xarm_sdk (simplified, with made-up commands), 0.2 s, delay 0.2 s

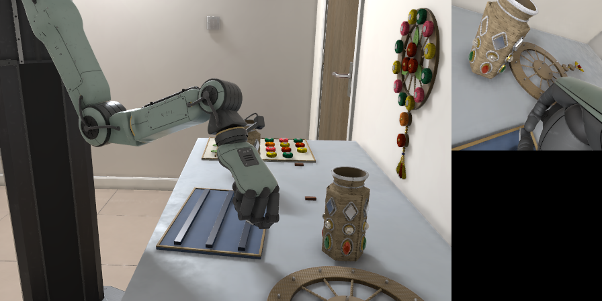R 640 259 50, -9 -3 -100, 100 1 -9, 3, tips 22 39 129, 25 70 131, 8 54 76, -14 51 67. Camera 1261 -188 431, -82 50 -29, 52 85 1
arm.set_servo_cartesian([639.6, 259.4, 49.9, -174.9, 1.5, 90.5])
arm.set_gripper_position(25)
arm.move_thumb(22.3, 39.5, 129.0)
arm.move_index(24.5, 69.7, 130.8)
arm.move_middle(8.4, 54.2, 75.5)
arm.move_ring(-13.5, 51.4, 67.1)

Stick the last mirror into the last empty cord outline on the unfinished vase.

arm.set_servo_cartesian([639.6, 305.9, 65.9, -175.7, 14.6, 101.2])
arm.set_gripper_position(4)
arm.move_thumb(23.1, 45.8, 125.9)
arm.move_index(25.3, 64.4, 127.9)
arm.move_middle(8.5, 53.4, 76.2)
arm.move_ring(-13.5, 50.6, 67.6)
